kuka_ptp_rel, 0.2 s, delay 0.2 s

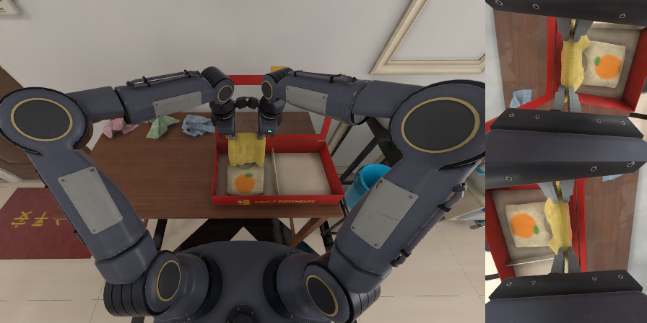R joints -22 28 3 90 -21 58 -58, 501 -63 177, 19 12 -98, 98 1 19, 6. L joints 2 36 43 89 -45 68 -39, 500 39 177, 19 -12 -97, -98 -1 -19, 7. Torso joints 426. Base. Head 0 54. Camera 46 0 649, 58 0 -81, 0 -100 0

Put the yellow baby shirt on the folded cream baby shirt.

R: PTP_REL {A1 -0.33, A2 -1.08, A3 -0.13, A4 2.33, A5 -0.55, A6 -1.54, A7 0.84}
R: GRIP(3.4)
L: PTP_REL {A1 0.13, A2 -0.91, A3 0.00, A4 2.03, A5 -0.14, A6 -1.21, A7 0.97}
L: GRIP(4.6)
